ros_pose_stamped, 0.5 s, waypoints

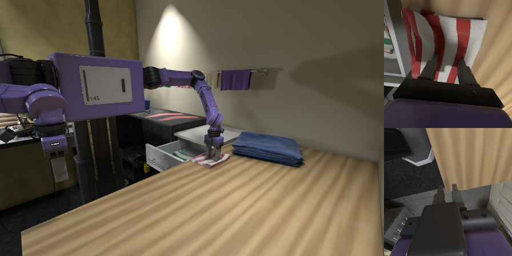R 315 -233 968, 0 0 -100, 100 -9 0, 22. L 388 407 836, 0 -1 -100, 100 -4 0, 50. Base. Camera 900 -298 1230, -67 70 -26, 72 69 1
right_pose: {position: {x: 0.3152, y: -0.2329, z: 0.9677}, orientation: {x: -0.738, y: -0.675, z: 0.001, w: 0.001}}
right_gripper: {position: 0.0217}
left_pose: {position: {x: 0.3878, y: 0.4066, z: 0.8356}, orientation: {x: 0.722, y: 0.692, z: -0.001, w: 0.003}}
left_gripper: {position: 0.0497}
base: {forward: 0.0000, left: 0.0000, turn_left: 0.000}

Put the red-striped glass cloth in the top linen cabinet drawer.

right_pose: {position: {x: 0.3154, y: -0.2325, z: 0.9678}, orientation: {x: -0.738, y: -0.675, z: 0.001, w: 0.000}}
left_pose: {position: {x: 0.3561, y: 0.4155, z: 0.8329}, orientation: {x: 0.720, y: 0.694, z: -0.001, w: 0.001}}
left_gripper: {position: 0.0499}
base: {forward: -0.0001, left: 0.0000, turn_left: 0.000}
